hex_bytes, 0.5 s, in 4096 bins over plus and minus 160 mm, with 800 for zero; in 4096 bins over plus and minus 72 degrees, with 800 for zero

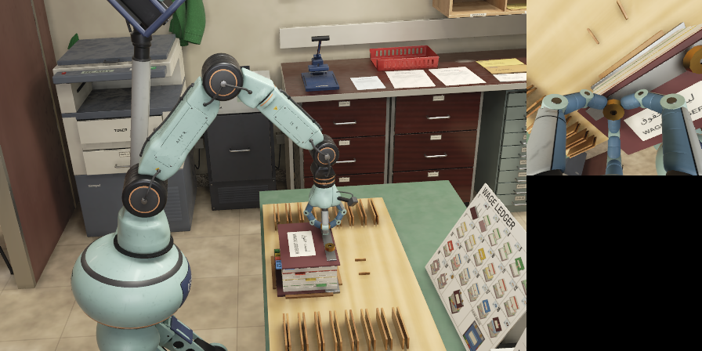R 129 942 1567, 1 100 1, -90 1 -43, 22, tips 0 -19 132, 17 9 132, -16 9 132. Base. Camera 1058, -2 44 90, 100 5 0

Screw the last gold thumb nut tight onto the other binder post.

7FF8018048028054B1C7B80079981386283882079984E825800800800
